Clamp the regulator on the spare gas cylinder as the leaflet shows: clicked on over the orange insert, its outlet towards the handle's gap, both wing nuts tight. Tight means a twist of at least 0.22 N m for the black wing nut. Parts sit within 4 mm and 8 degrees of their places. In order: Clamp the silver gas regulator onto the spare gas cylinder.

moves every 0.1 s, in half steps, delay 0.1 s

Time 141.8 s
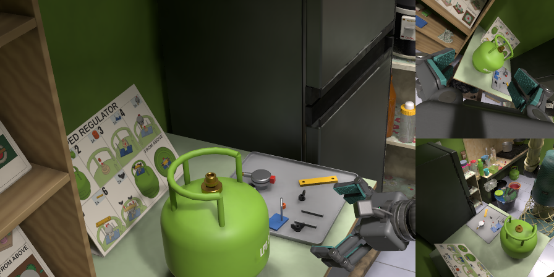C532 R540695481434548557542460582112e604612552

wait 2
R498498502
R496498506
R495498510500500498500
R495496512500498496500
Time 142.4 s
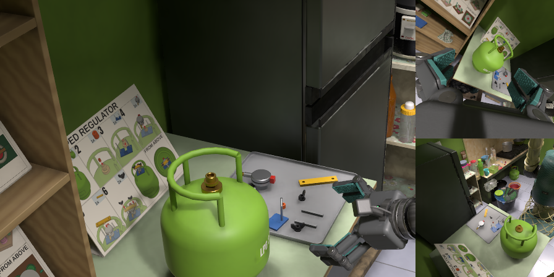C532 R540694482434548557542460582112e604612553

R493496517498498496500e506498522
R491494521498498496500e508498524
R490492525498498494500e508500530
R488494527498498494500e506502534
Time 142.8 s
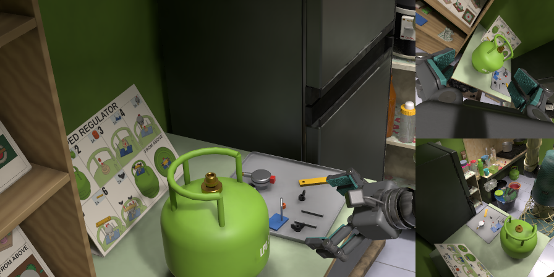C532 R538693486434551556539460583112e605612558

R486494531498498494500e507502538
R484494535497498492500e509502541
R483494539497498492500e509502547
R483494543497496492500e512504551
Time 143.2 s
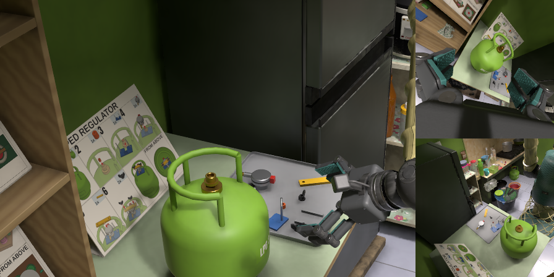C532 R534692494437556553535459584112e607613569

R483494547495496490500e514506557
R483494549495494490500e514508559
R482494553495494490500e516508561
R482496557495494490500e518510563
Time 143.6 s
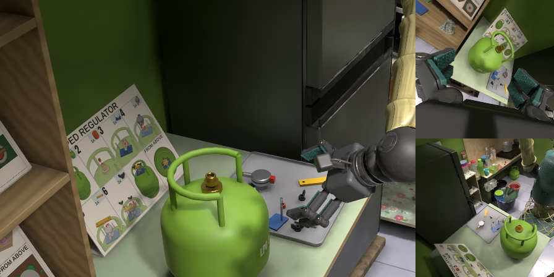C532 R530690505439562549529460587112e610614582

R482498559495494490500e519514567
R482500561493494490500e521518569
R483502565493494490500e523520571
R485504569493492490500e527522572
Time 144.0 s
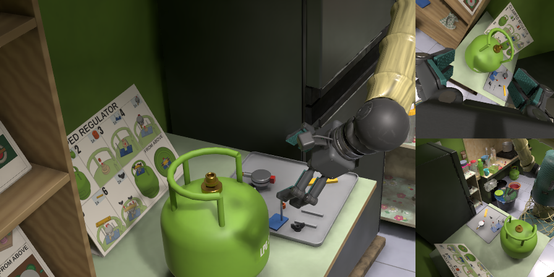C532 R526690518441568544522462590112e613617593

R485508571493490490500e529524574
R485510571491490491500e529528574
R487512573491490493500e531530574
R489514575491490493500e535534574
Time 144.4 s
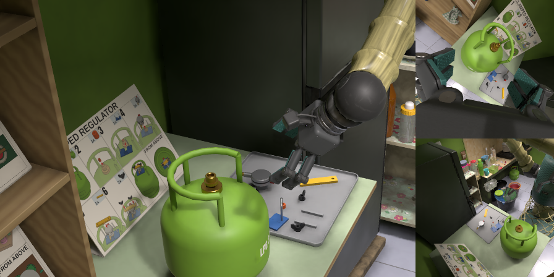C532 R522693536443575534512466593112e622624614

R493516575491490493500e537538574
R493520577491490493500e537542572
R493524577492490495500e541542571
R497526576490488495500e543544569
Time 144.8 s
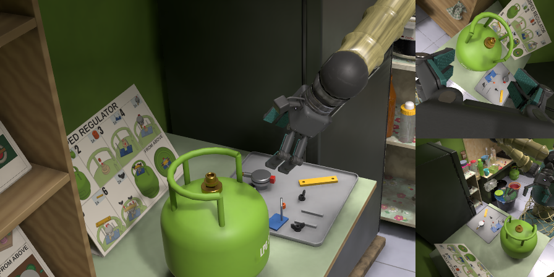C532 R521696551445580526503471596112e628631626

R501528576490488495500e545548569
R503530574490488497500e547552565
R503534574490488499500e548554561
R505536572490488499500e550556559
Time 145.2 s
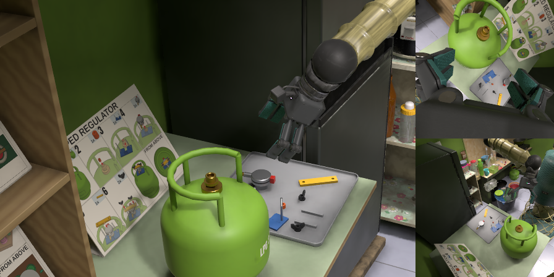C532 R521704570446583513492480598112e641645645

R509538570490490499500e550558555
R511540567490490501500e552558550
R513540565492488503500e554560548
R514542563492490503500e553560544
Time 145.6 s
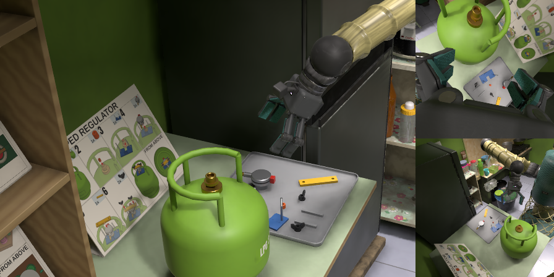C532 R523712584445583503485486598112e649655654

R514544561490490503500e553560538
R516544557490490505500e555560534
R518544553492492505500e555562534
R520546551492492505500e550562529
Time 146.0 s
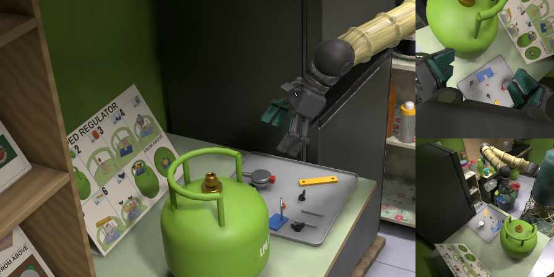C532 R526721598443582493477492597112e661668663

R519546547492492505500e554560526
R521544545492492507500e554558520
R523542540492492507500e555556518
R523542538494494506500e551554514
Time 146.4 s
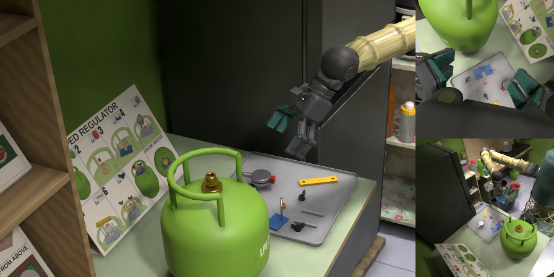C532 R531732609440578485471497596112e673682669

R520540535495496508500e551554512
R520540531495496508500e547550509
R522538529494496506500
R522536527496496506500
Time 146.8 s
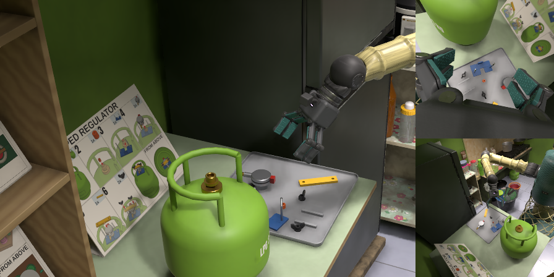C532 R536741617436574479468499595112e684693672

R520534523496496506500
R518530521496498506500
R517530519496498506500
R517528517496498506500
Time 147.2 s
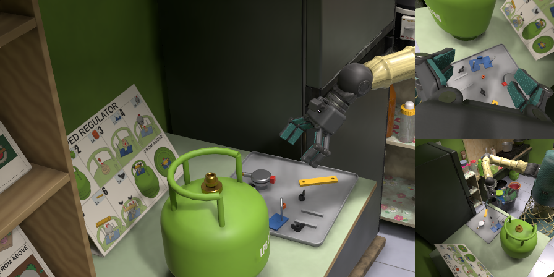C532 R541749622433570475465500594112e695706672

R517524515498498506500
R515522511498498504500
R513520509498500504500
R511516509498500504500
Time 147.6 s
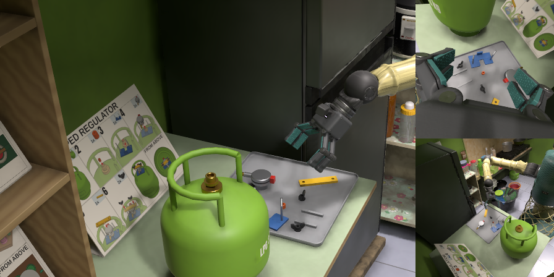C532 R544754625431567473464500593112e700711672

R509514507
R506512506498500502500
R506508504
R504504502500500502500
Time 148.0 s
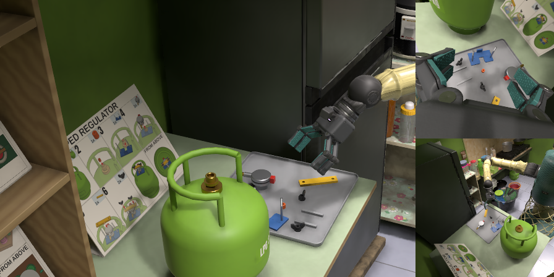C532 R546757627429565472464501593112e704715671

R502502500
hold
hold
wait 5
R492508497500500500460
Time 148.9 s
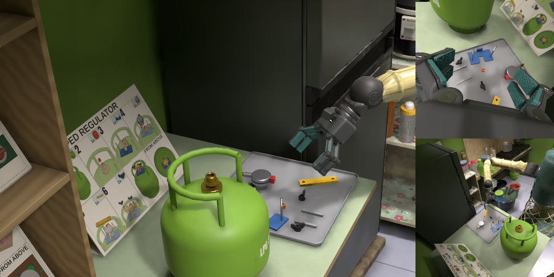C532 R546758627429564472464500593112e705716671

R484520495500500500460
R472538494500500500460
R464552495500502500460
R457564493500502500460
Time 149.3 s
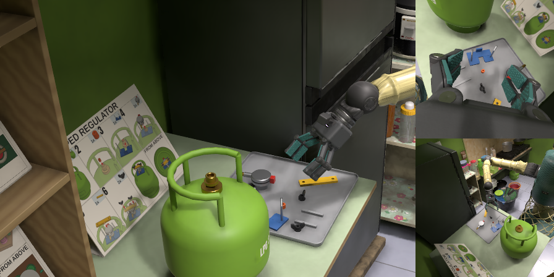C532 R542764627429564472464500593071e697712673

R457568493500502500466
R464560495
R474548494
R482532495
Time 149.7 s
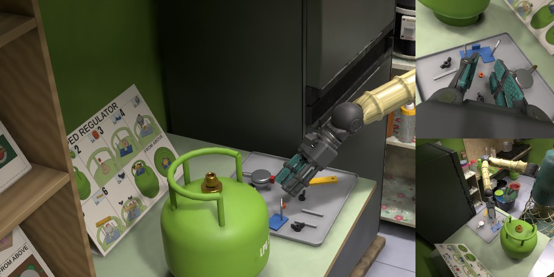C532 R533778625429564473465501594034e685708674

R490518497500502500500
R496508498
hold
hold
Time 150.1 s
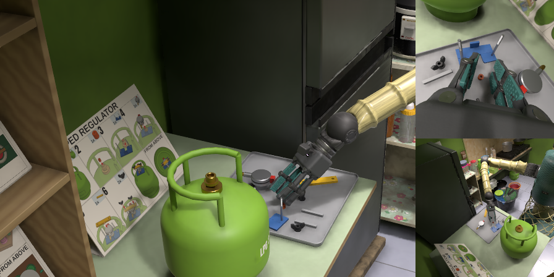C532 R531782625428564473466501594034e682708675

hold
R500502498
R498506498502500502500
R496508498
R496510498
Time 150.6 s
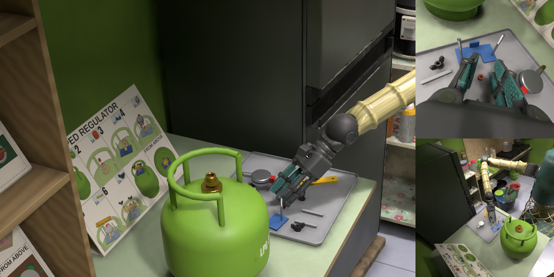C532 R530783625428564474465499594034e681708675

R498510498
R500510498
R502510500
R500510500
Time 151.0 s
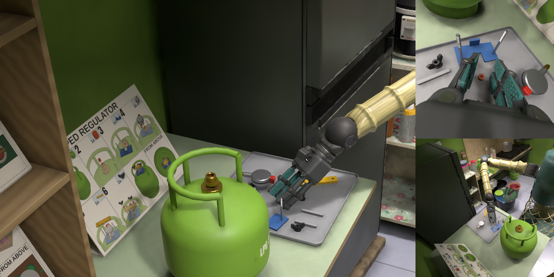C532 R530785625428564474466500594034e680708675

R500510500
R500510498
R500510498
R500500500
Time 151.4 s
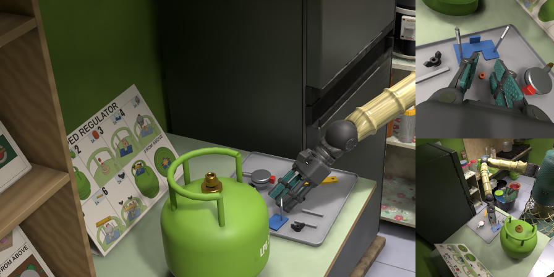C532 R530787625428564474465499594034e680708675

hold
hold
hold
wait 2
R500492498
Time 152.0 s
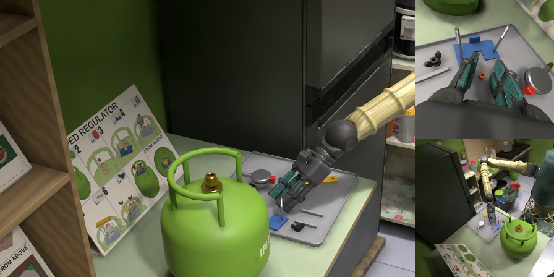C532 R530787625428564474466500594034e680708675

R500486498500500500466
hold
hold
hold
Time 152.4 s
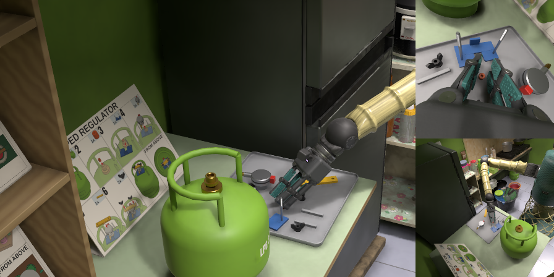C532 R531785625428564474466500594013e680708675

hold
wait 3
R498484500
R498464498
R493436488
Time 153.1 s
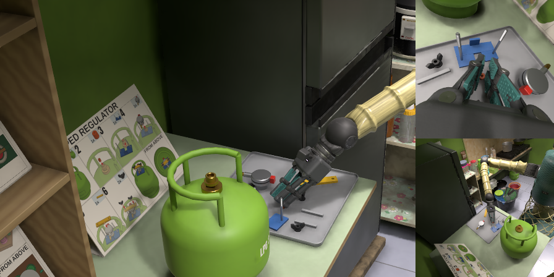C532 R530784625428564474466500594012e681708675

R487414481
R480398473
R476388470500502500500
R476384470
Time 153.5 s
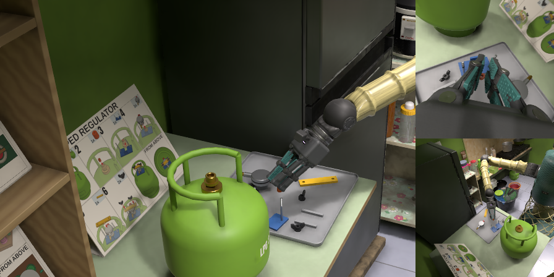C532 R527763620428564474466500594012e680699673

R476384470
R474386468500500500500
R474386468e475450488
R474386466e473450486
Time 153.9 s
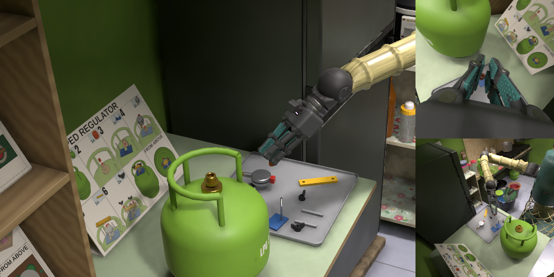C532 R522740615427564475467500594012e676690671

R474388466e469446482
R467390460500502500500e462440479
R463396453
R456410443
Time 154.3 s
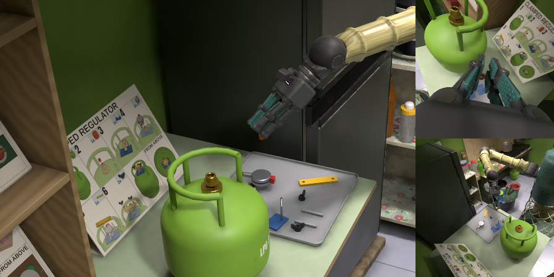C532 R516715607428564475467500594012e669678668

R449426435
R443464430
R443500428500502502500
R449522437
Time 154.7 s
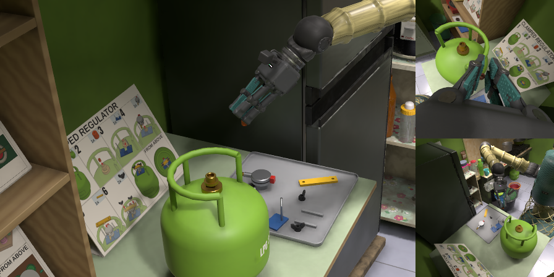C532 R505700593428565475467500595012e655663660

R460528449
R476528468500500500500
R489522487
R498512496
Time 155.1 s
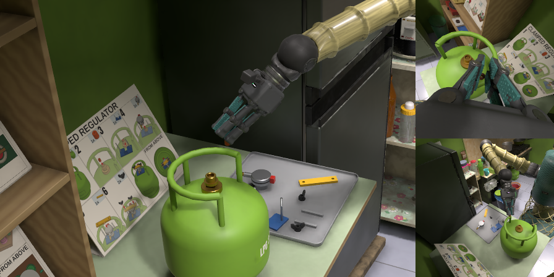C532 R496706581427564476468500595012e642657654

hold
hold
hold
R493500488
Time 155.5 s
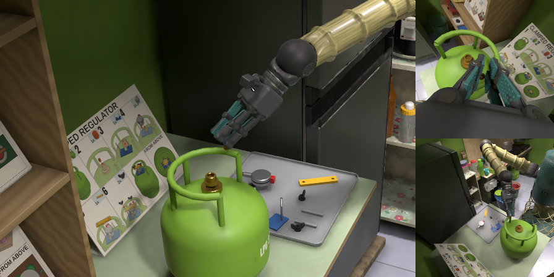C532 R496707581427564476468500595012e642657654

R484502473
R473502456
R466502442
R466504442
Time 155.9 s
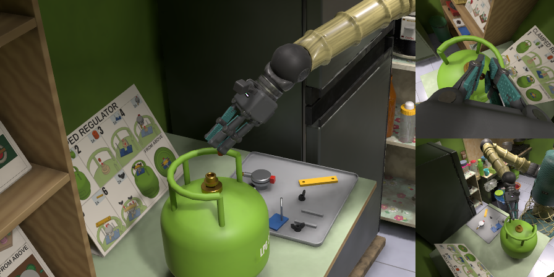C532 R491707574427564476468500595012e637654651

R471508452500500502500
R482518473
R495528490
R500526498
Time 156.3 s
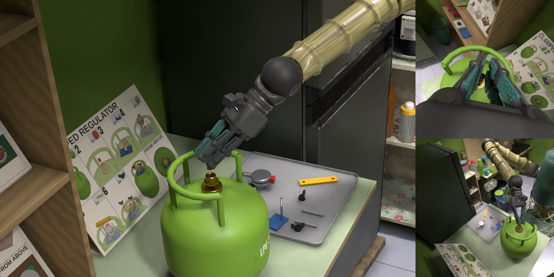C532 R486711565427564476468500595012e627650644

R500518498
R500514498
R500512500
hold
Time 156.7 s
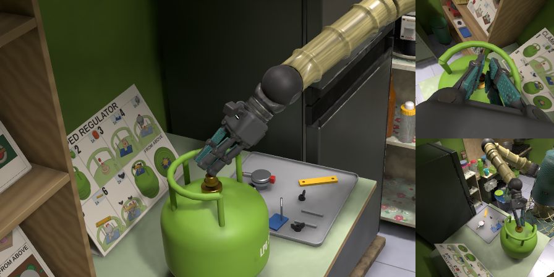C532 R486714565427564476468499595012e626650644

hold
hold
R500500498500500500512
hold
hold
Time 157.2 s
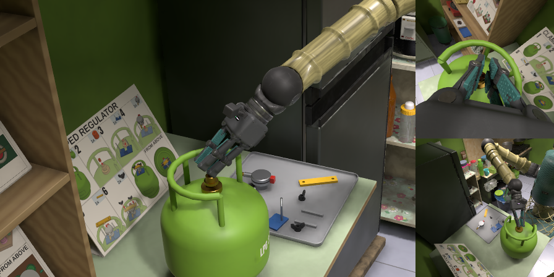C532 R486715565427564476468500595022e626650644

hold
hold
hold
R500486500
R504472504502502500500
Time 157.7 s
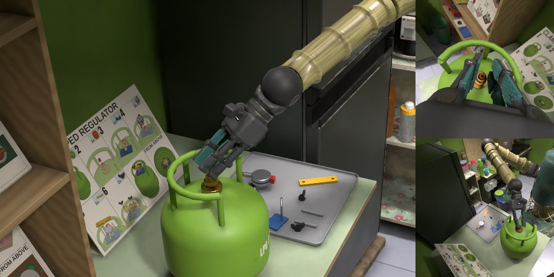C532 R486714565427564476468500595025e626650644

R517464517508506501500
R530462534516512503500
R550462557522522502500
R565460574524532504500
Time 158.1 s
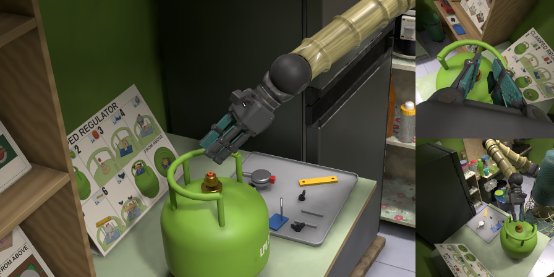C532 R491707571425564486475491596025e632646643

R574460581522536504500
R574468583514538503500
R572494581502542496500
R567524575489544487500e547504511
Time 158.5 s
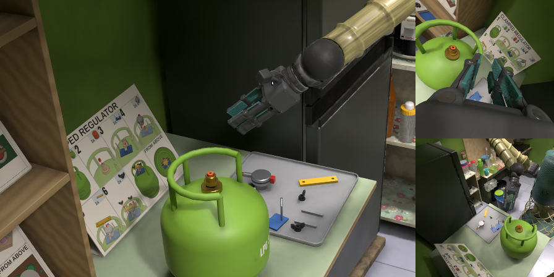C532 R509700591424563517505480598025e654638641

R554562560478542475500
R539594543470538466500
R524612524467534462500
R515616509469528462500
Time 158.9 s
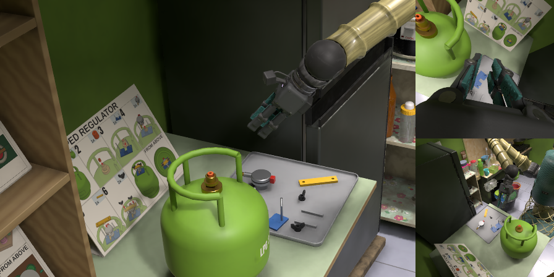C532 R518718601446582520530496595025e652642645

R508618503471526460500
R504618500473526460500
R502616498475528460500
R504614498479526459500
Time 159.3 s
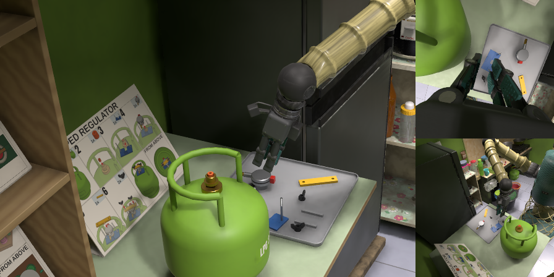C532 R520742601472595511547504588025e640646646

R504610500484522465500
R502604500486518473500
R502586498493512482500
R502568500497506490500
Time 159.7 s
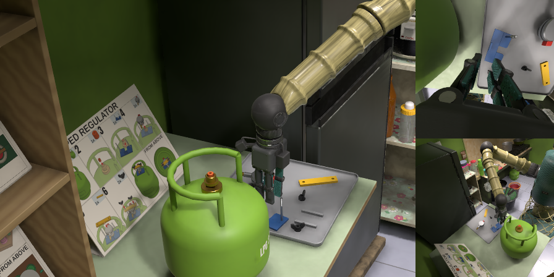C532 R520766601498600501561501579025e622655647

R502544498
R502526498
R500510500
hold
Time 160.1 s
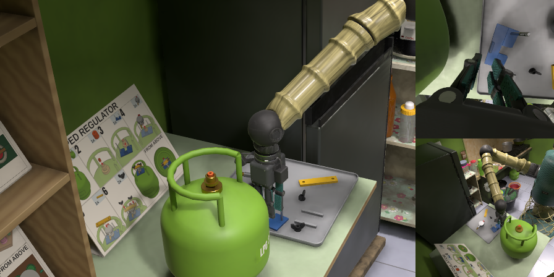C532 R520775601501600500562499578025e616660647

hold
hold
R494506504
R489514513
R480526523498502500500
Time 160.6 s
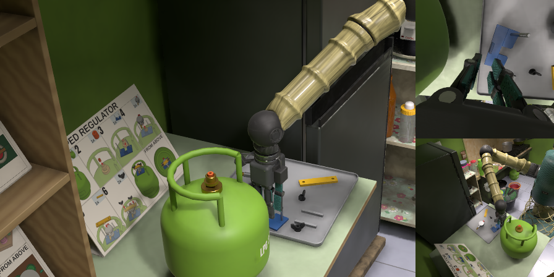C532 R519776602500600501562499578025e615661647

R474536530
R480540525
R487538517
R494528506
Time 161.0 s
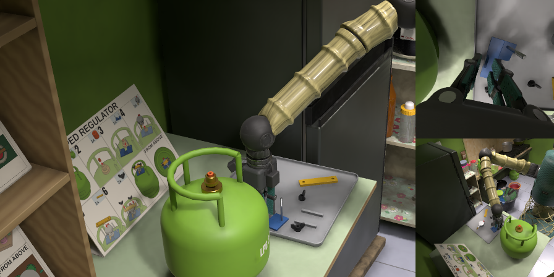C532 R515784608500600499563500578025e611667649

R498518500
R500508500
R500502500
hold
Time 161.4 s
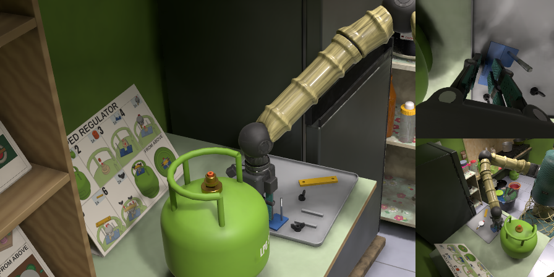C532 R514787608500600500563500578025e610668649

R500500498500500502475
hold
hold
hold
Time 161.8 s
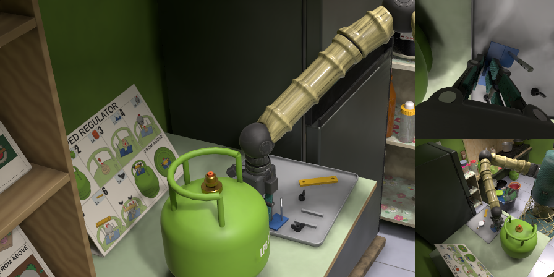C532 R514787608499600500563501578006e610668649

hold
hold
R500484500
R500466500500498500500
R500434496500486500500
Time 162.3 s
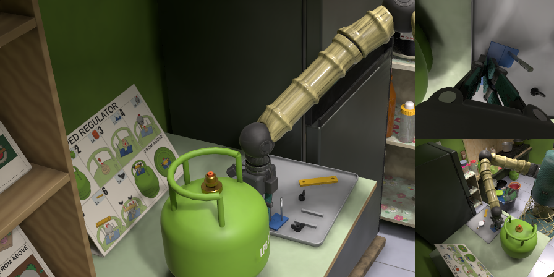C532 R514785608499600499563501578006e612667649

R500408494502474500500
R499390490502462498500e532474502
R499382488500454498500
R497378490500452500500
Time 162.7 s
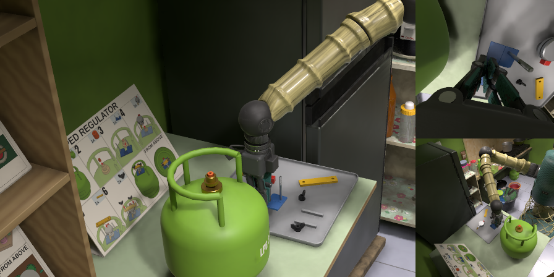C532 R514765607499600500543500590006e619661649

R499378490500452500500
R499376488500450498500
R499378488500450498500
R499378488500450500500
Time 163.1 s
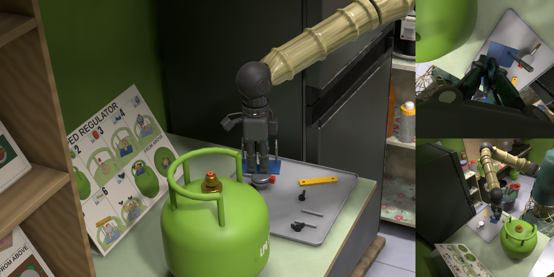C532 R514738604500600499507501600006e625655648

R499378486500450500500
R498380478500446498500
R498384466502442500500
R498396450502434500500
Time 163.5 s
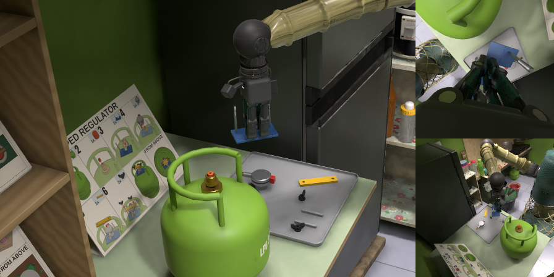C532 R514715602500600499473501596006e627652646

R499414432500430500500
R498454410500434500500
R498490392500436500500
R500520386500444498500
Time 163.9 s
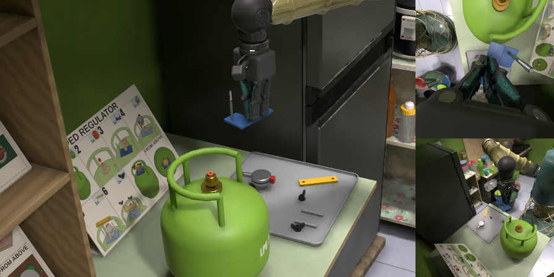C532 R514697587500600500429500570006e622647641

R498540390500450498500
R494556408498460500500
R487564431498468500500
R481568461498480500500
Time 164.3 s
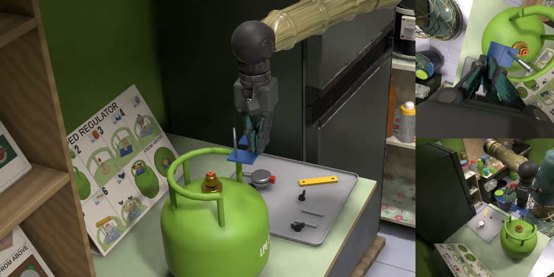C532 R513707562501600500406501535006e608650634

R479564485
R484546499
R490528503500500502500
R496510502
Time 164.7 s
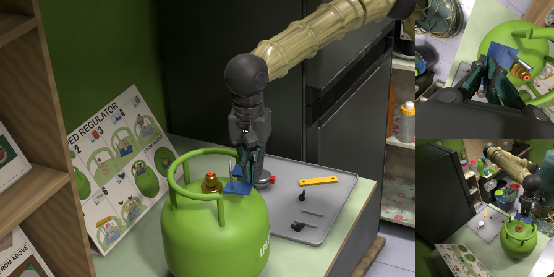C532 R509719558501600499404501529006e603654634

hold
R500498500
hold
R498498500
R488500503
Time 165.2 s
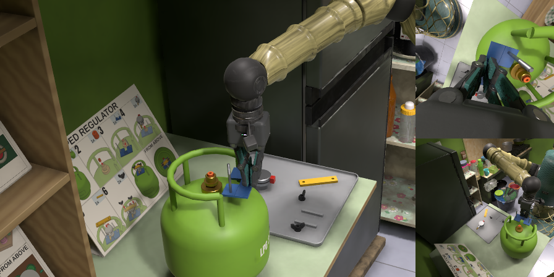C532 R509720559501600500404501529006e603654634

R478502504
R472506504
R472508506
R482510503
